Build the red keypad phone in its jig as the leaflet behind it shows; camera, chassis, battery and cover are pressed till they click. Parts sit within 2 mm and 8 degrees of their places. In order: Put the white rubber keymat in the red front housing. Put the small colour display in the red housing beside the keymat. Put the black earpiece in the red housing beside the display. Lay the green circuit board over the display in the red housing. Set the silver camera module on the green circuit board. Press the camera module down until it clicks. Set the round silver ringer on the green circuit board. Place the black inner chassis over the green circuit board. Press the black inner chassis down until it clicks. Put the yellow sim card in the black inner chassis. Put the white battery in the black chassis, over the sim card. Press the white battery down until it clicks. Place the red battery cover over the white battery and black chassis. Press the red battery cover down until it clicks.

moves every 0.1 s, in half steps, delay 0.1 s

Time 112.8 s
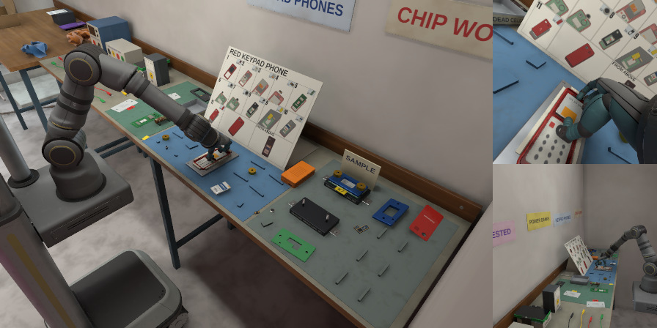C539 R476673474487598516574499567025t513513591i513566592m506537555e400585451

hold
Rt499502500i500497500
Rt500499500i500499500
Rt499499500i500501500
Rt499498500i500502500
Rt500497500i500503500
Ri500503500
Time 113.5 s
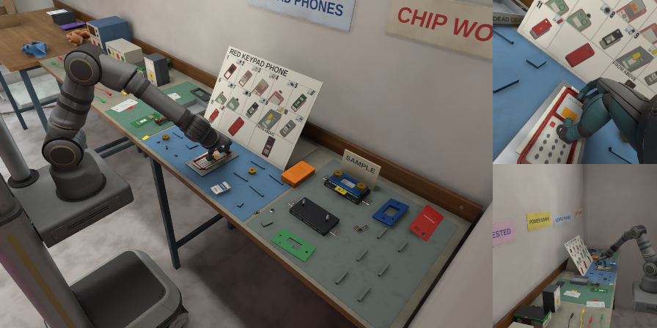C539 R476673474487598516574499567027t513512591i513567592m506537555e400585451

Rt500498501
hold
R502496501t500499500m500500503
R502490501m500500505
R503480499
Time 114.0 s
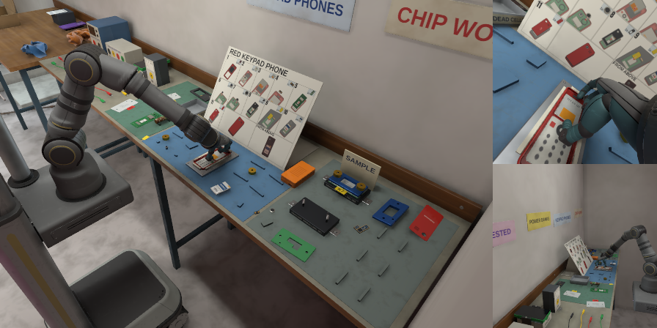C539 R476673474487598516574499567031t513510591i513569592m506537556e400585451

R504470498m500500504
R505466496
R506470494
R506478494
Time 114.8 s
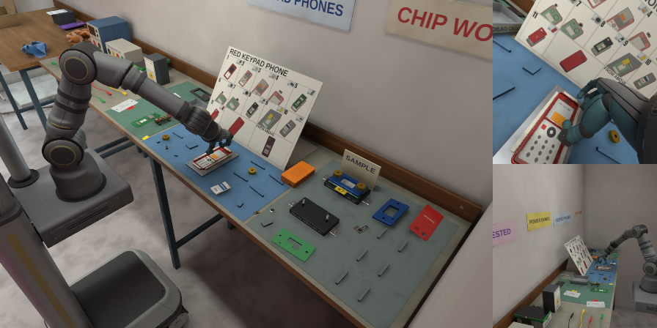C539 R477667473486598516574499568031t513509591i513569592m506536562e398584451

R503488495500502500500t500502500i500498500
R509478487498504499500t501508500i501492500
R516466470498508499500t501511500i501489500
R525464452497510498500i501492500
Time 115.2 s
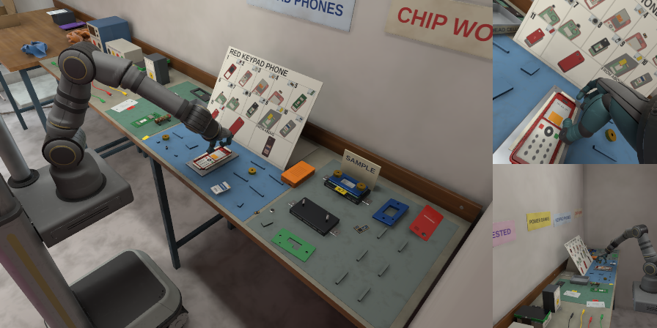C539 R477665471487598515575500567025t513513591i514565592m506537562e397584451

R538470426497514498500t500507498i500493497m500500499
R548482407496516495500t500496500i500498500m499500500
R555492390493518496500t500497500i500498501
R559498383493518496500t500499500
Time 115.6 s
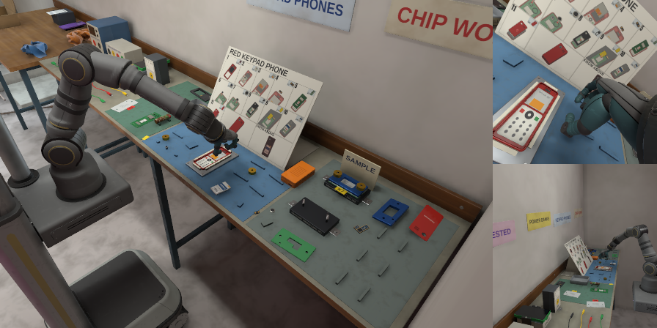C539 R483660459490598515580499561016t514519590i514557591m505537562e398584449

R561500377493520496500t500503500i500499500e551530486
R563500378493520496500t500504500
R561500377493520496500t501511497i502489495m501500499
R563500378493520496500t500501500i500500499m501500500
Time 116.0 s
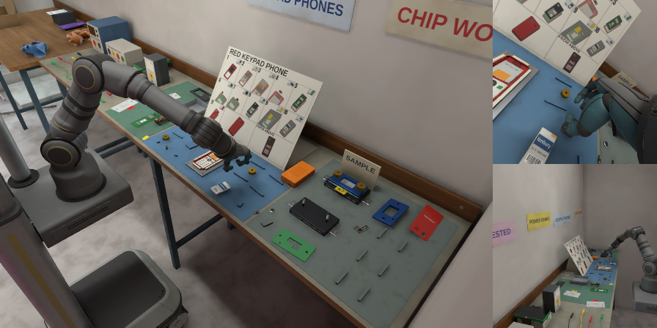C539 R493660439493599512586500551013t514521591i514557592m505536562e406588446

R559500380493520496500t500500501i499502501
R557502387493520496500t500497501m500500501
R549514403493518496500
R542530420494514498500i500501500
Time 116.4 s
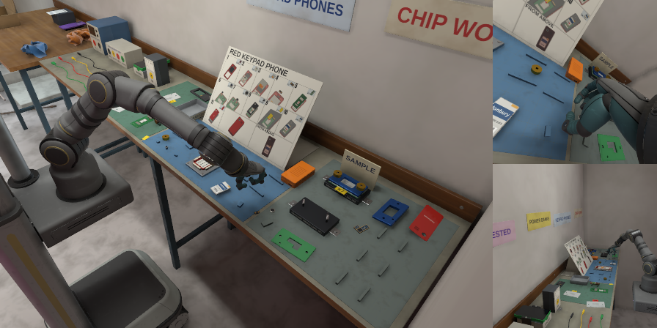C539 R503660419496600509591500541011t514523591i514556592m506536562e415596440

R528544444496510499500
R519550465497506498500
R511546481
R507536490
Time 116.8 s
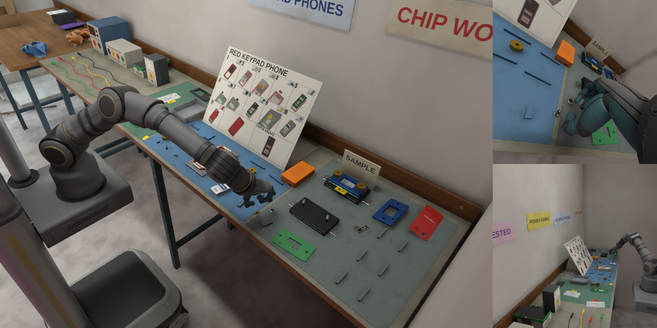C539 R507666410497600507593500537012t514522590i514557592m505536562e420603435

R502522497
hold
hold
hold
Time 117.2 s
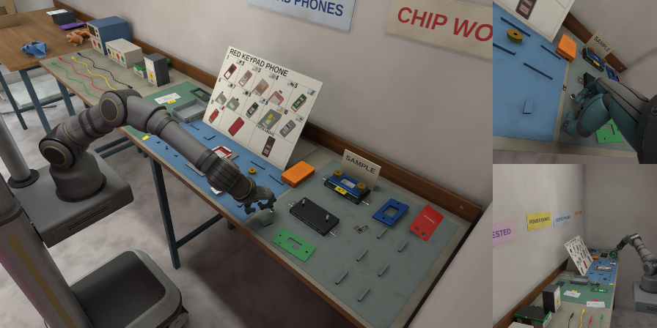C539 R508671408498600507593500536012t514522590i514557592m505536562e422605434

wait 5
R499488502500494500500
R498476503500486500500
R493460510500476500500
R486452517499468502500
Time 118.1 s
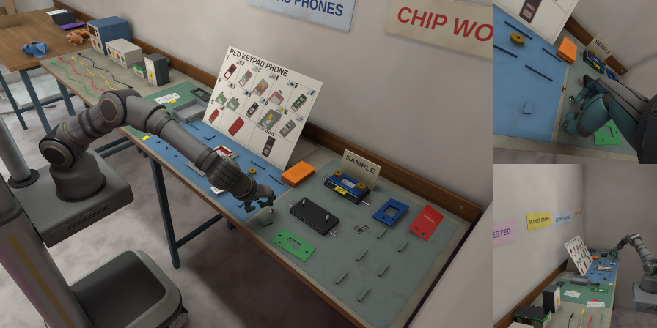C539 R508669409498600507592499540012t514522590i514557592m505536562e421605433

R478450529500462500500
R473452537502458501500
R468460541502460501500
R468464541502462501500
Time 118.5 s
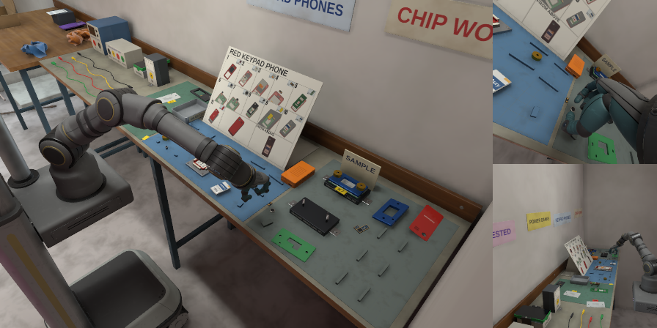C539 R504661413496600506581500559012t514522590i514557592m505536562e420604432

R471470536500468500500
R477476530499474502500
R487484520499482502500
hold
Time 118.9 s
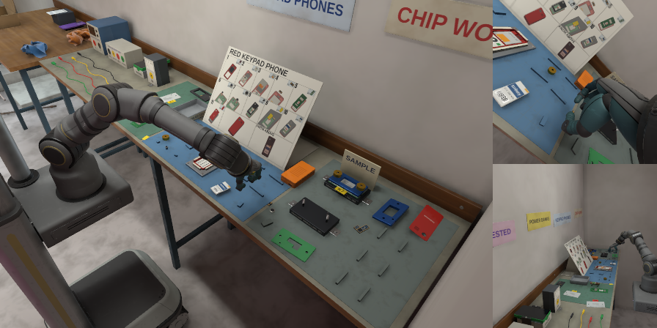C539 R500656419495600505569500572012t514522590i514557592m505536562e418601433

R498498503
R499500502
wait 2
B502496500
B506484499
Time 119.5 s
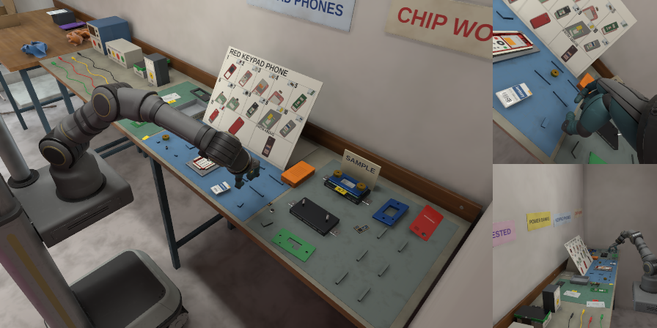C539 R499655420494600505567500574012t514522590i514557592m505536562e418601433

B512469498
B516458498
B517457498
B513465498
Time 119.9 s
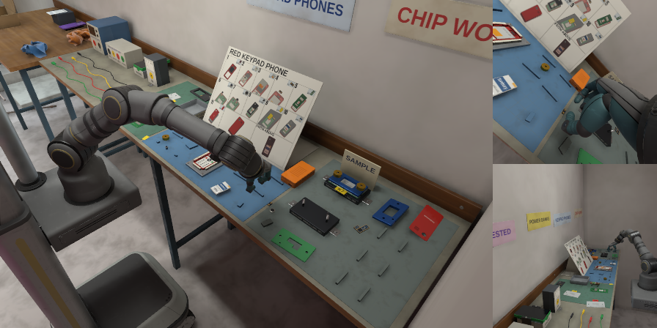C539 R509655414495600505567500574012t514522590i514557592m505536562e428601428

B507481498
hold
hold
hold
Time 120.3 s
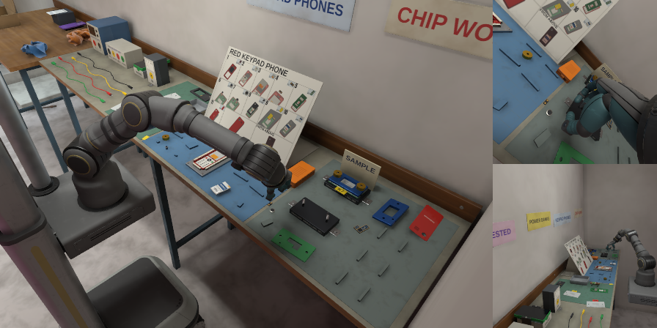C539 R519656409494600505568500574012t514522590i514557592m505536562e438601424

hold
hold
hold
R500510507
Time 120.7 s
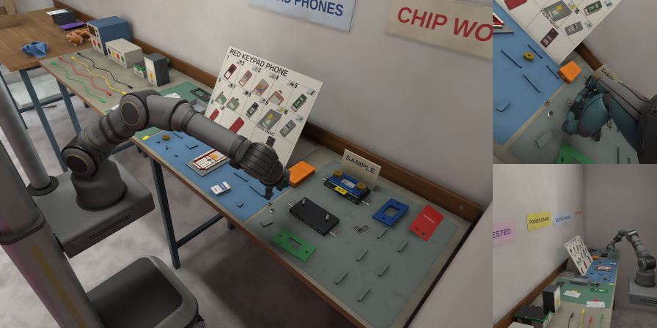C539 R518656409494600505568500574012t514522590i514557592m505536562e437601424

R500524514
R500542524
R500554532
R499558533
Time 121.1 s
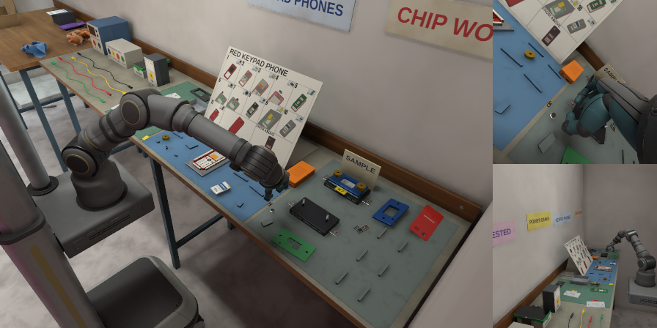C539 R518660412494600505568500574012t514522590i514557592m505536562e437601425

R500554532
R499544526
R499534519
R501520513
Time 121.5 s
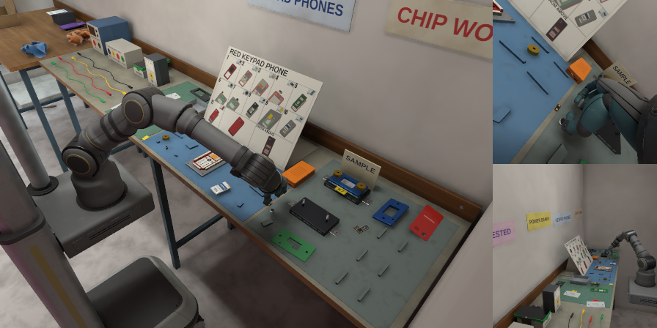C539 R518669417494600505568500574012t514522590i514557592m505536562e438601427

hold
hold
hold
hold
R497506505501502498500
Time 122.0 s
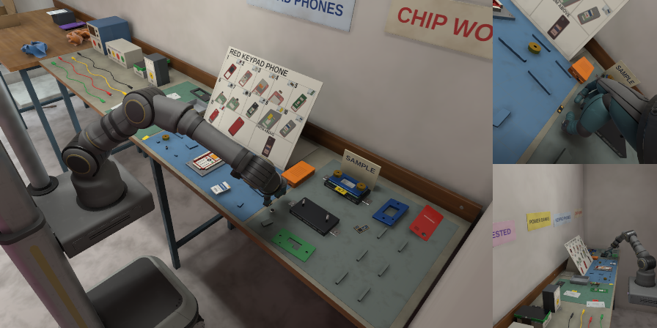C539 R518670418494600505568500574012t514522590i514557592m505536562e438601427

R493516507501504498500
R491526510500506500500
R492530509500506500500
R494528508
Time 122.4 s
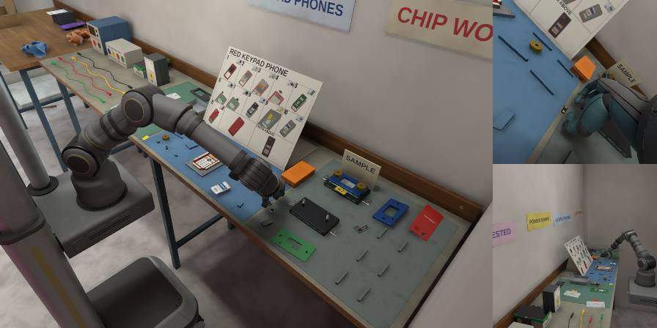C539 R517673419495600505569500572012t514522590i514557592m505536562e438601428

R497522505
hold
hold
hold
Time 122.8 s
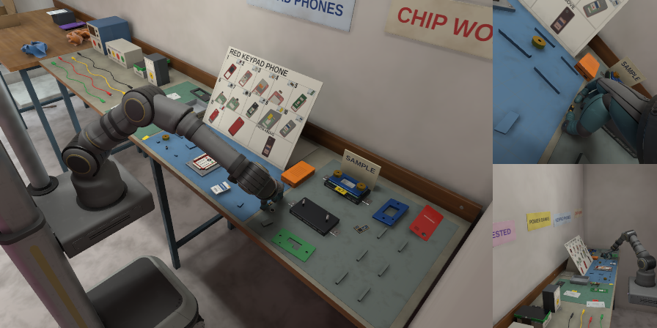C539 R517677420495600506570499571012t514522590i514557592m505536562e438601428

R500500500
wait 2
Rt500505500i500495500
hold
Ri501495500
Ri501495500
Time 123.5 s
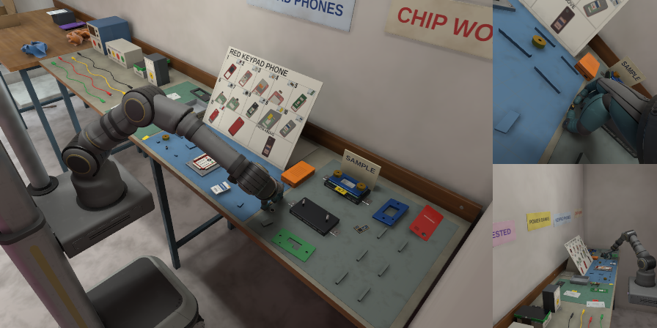C539 R517677420495600505570500571006t514526590i515553592m505536562e438601428

Ri501495500
Rt500497500i500499500
Rt500500498i500498498m500500499
Rt501502498i500498498m500500497
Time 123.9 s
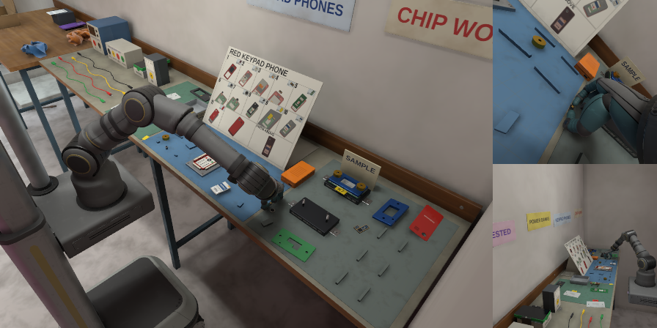C539 R517677420495600505570500571005t514525591i515550592m505536562e438601428

Rt501504498i501496498
Rt501504499m500500497
Rm500500497
hold
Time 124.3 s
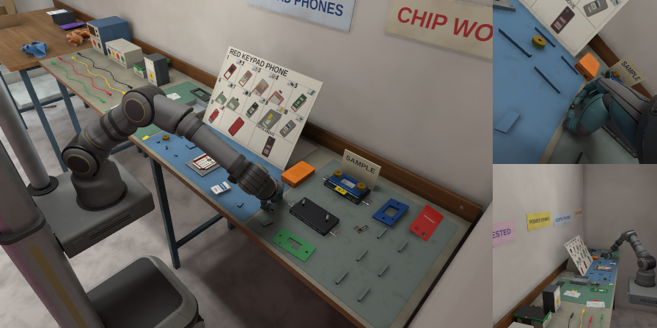C539 R517677420495600505570500571005t515526590i516550591m505536559e438601428

Rm500500497
hold
R500498500
R499490502m500501498
R499478502500502500500
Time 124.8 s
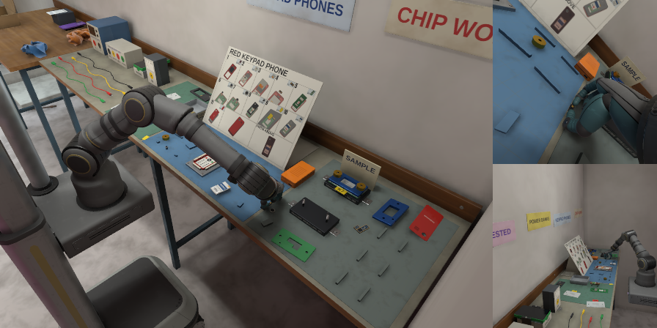C539 R517677420495600505570500571005t515526590i516550591m506537556e438601428

R498458503500510500500
R495444511500522500500
R482446534500540500500
R464460560500558500500
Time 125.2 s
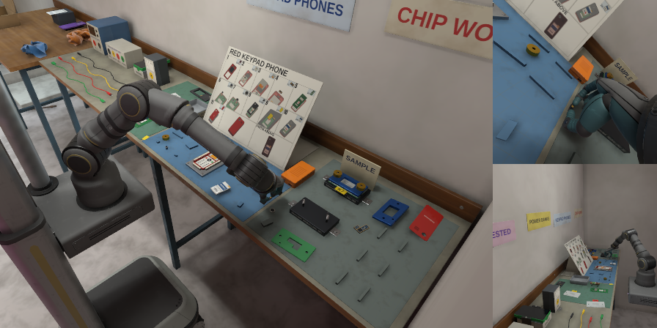C539 R516670420496600506575499566005t515526590i516550591m506537554e435598429

R448478581500570500500
R440490590499576502500
R436498595499578502500
R439500594499578502500
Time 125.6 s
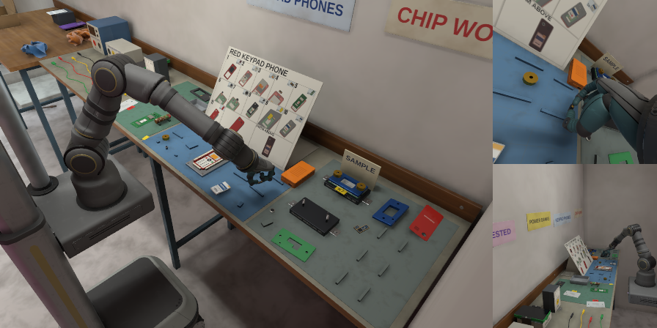C539 R508666433498600507595500532005t515526590i516550591m506537554e421586438

R445500588500572500500
R454500580500564500500
R456500576501560498500
R456500576500560500500e447504578
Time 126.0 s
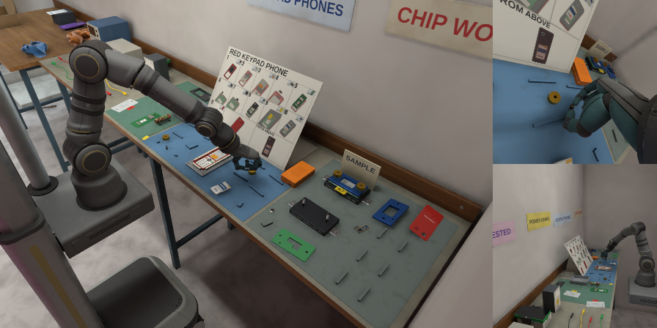C539 R500667446500600507600501496005t515526590i516550591m506537554e407580445

R455498578500562500500
R452496581498566499500
R448496588499572497500
R446494591499572497500
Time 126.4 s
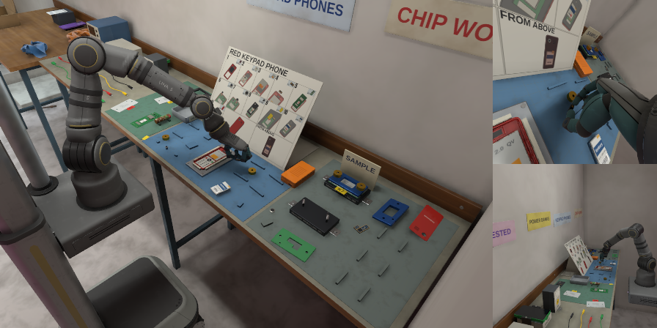C539 R492667460502600506591501458005t515526590i516550591m506537554e398582460

R447498590499570497500
R454504575500554500500
R463514562500534500500
R474520543
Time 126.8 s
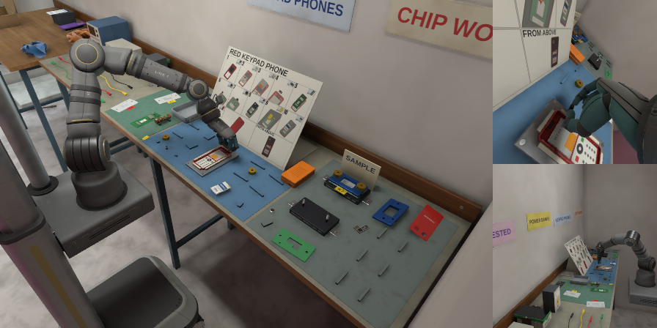C539 R484667474506600505569500428005t515526590i516550591m506537554e389592478

R484522528
R491518513
hold
hold
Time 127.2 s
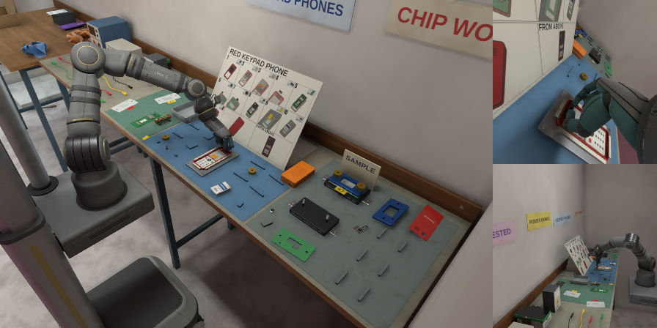C539 R481670479506600504566500425005t515526590i516550591m506537554e386595482

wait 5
R503500499
hold
hold
R501500498
hold
hold
R501502498
R501508498
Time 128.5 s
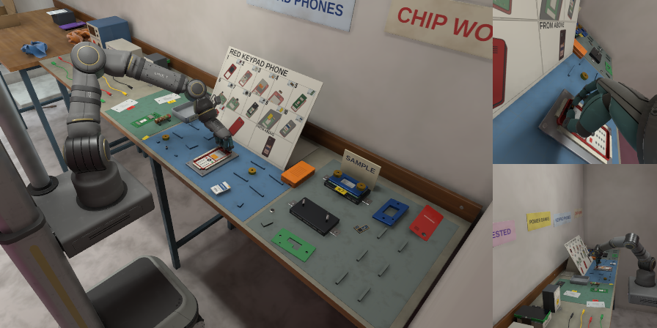C539 R481670478506600505567500425005t515526590i516550591m506537554e386595482

R501512498502502501500
R501514498
R501512498
R501510498500500500500
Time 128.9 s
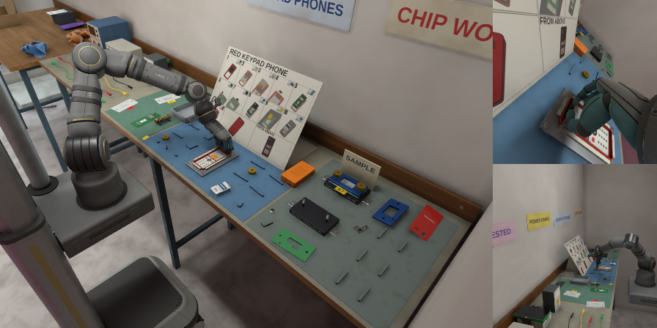C539 R481672478505600505566501425005t515526590i516550591m506537554e387596482

R500506500
R500504500
hold
hold
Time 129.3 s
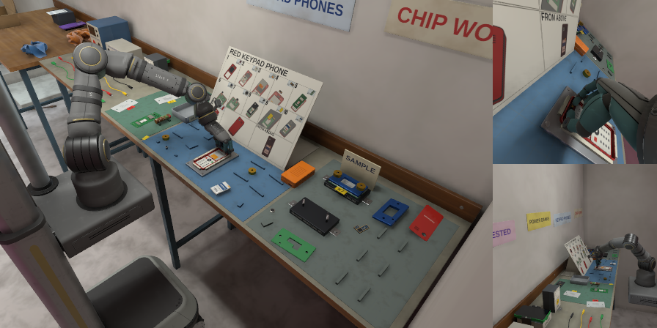C539 R480673478505600505566500425005t515526590i516550591m506537554e387596483

hold
Rt500503499i500498499
Rt500501500i500499500
Rt500499500i500501500
Rt500498500i500502500
Rt500497500i500503500
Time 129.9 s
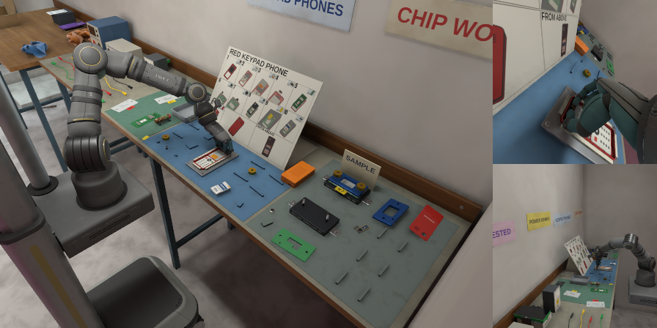C539 R480673478505600505566500425006t515525590i516550592m506537554e387596483

Rt500499500i499504500m500499503
R501496498t500501500m500500505
R501490498m500500505
R499480497m500500505
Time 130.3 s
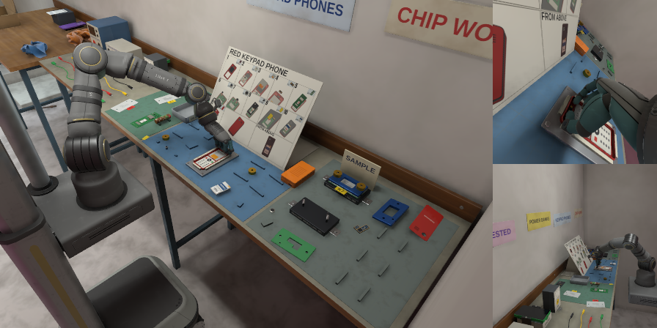C539 R480673478505600505566500425009t515524590i515554591m506537557e387596483

R496472495
R491468492
R489472488m500500501
R487478487
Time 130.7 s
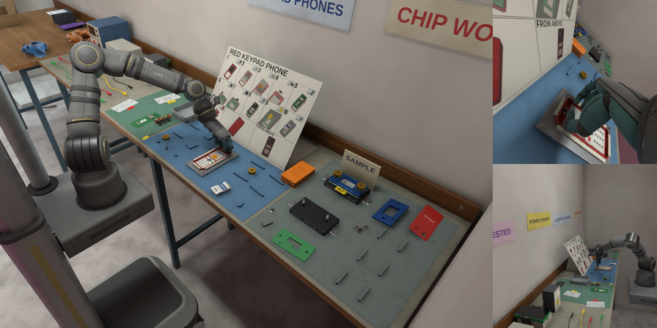C539 R480669478505600505566500425008t515525590i515555592m506537561e386595481

hold
hold
hold
hold
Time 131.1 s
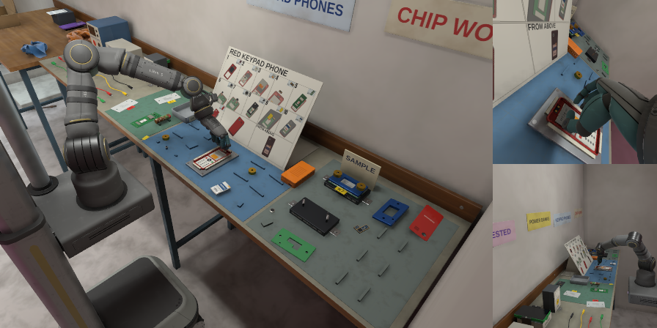C539 R478667476505600505566500425008t515525590i515555592m506537562e384593479

Re503496495
Re514480476
Re526464455
Re537454438
Re542456434
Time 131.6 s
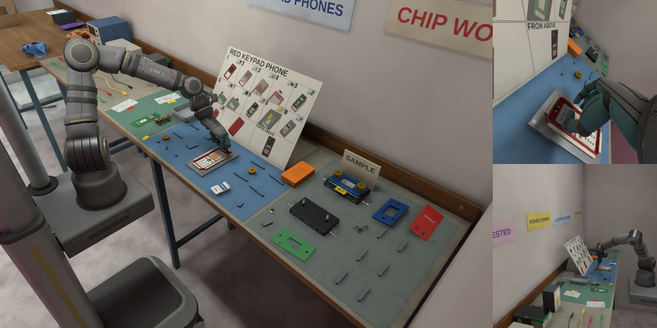C539 R478667476505600505566500425008t515525590i515555592m506537562e385590476

Re543462433
Re542470437
Re539476442
hold
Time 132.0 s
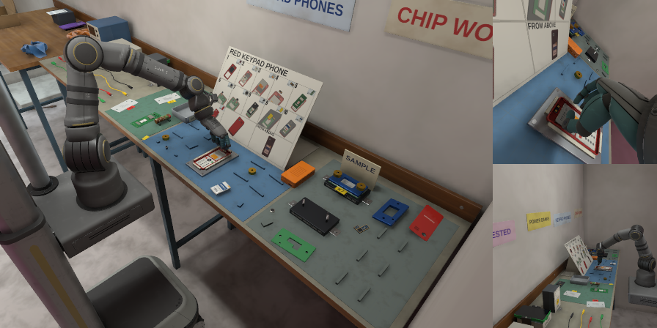C539 R478667476505600505566500425008t515525590i515555592m506537562e392584465

hold
hold
hold
hold
R495488504t499495500i499505500
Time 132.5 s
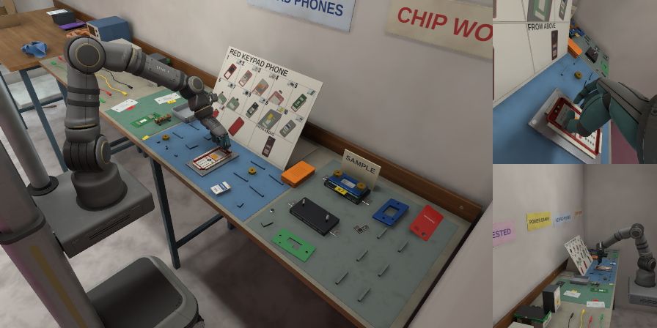C539 R478667476505600505566500425008t515525590i515555592m506537562e395582461

R489476509t499490501i499509500
R473466523500498500500
R458464534t499495500
R434472552500496500500
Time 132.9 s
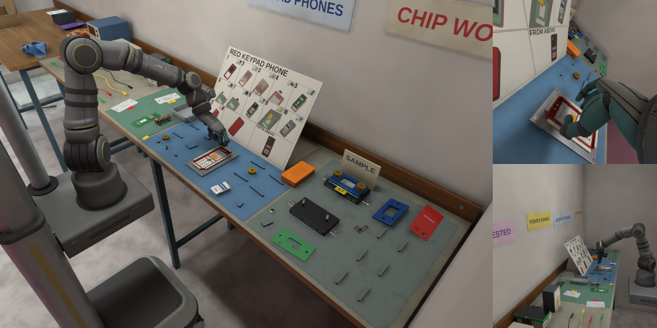C539 R475663478505600505566500425021t514516591i514563592m506537562e394581458

R416484564500496500500
R402494574501496498500
R395498581501496498500
R391500583501494498500
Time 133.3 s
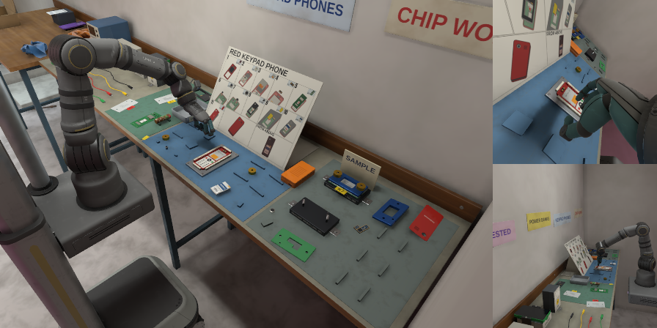C539 R462660489506600506568500427022t513516591i514563592m506537562e391579453

R390500585502494501500
R391500583502494501500
R391500583
R390500585500496500500
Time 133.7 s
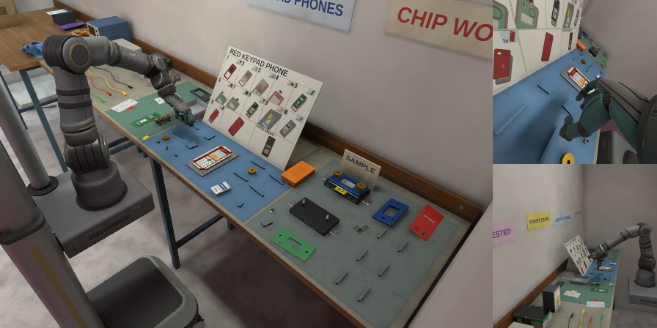C539 R446660502507600506570500429022t513516591i514563592m506537562e388579454

R390500585500494500500
R390500585
R391500583502494501500
R395502581502496501500
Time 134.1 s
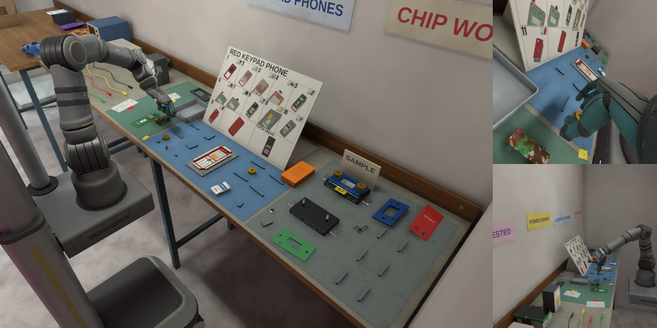C539 R425660518507600507572499431022t513516591i514563592m506537562e382582461

R399504579502494501500
R411512568
R426524556502496501500
R447538539
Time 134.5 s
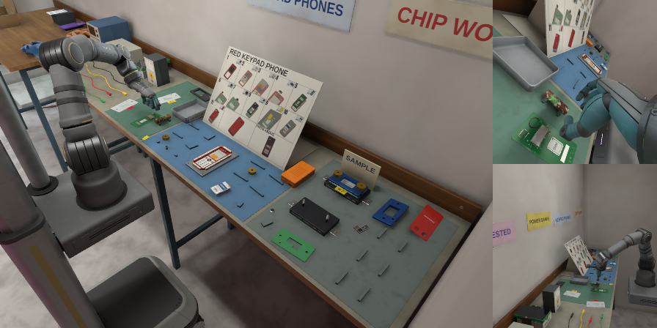C539 R409661531507600507574500433022t513516591i514563592m506537562e376587469

R465546527
R483544515
R492536509
R498522503
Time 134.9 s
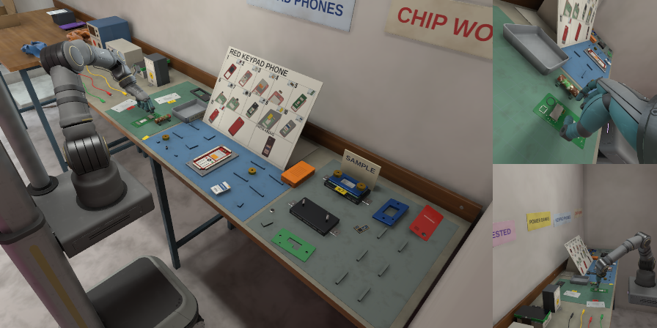C539 R403668536507599508575500433022t513516591i514563592m506537562e372592475

hold
hold
hold
R505506503
R510512507
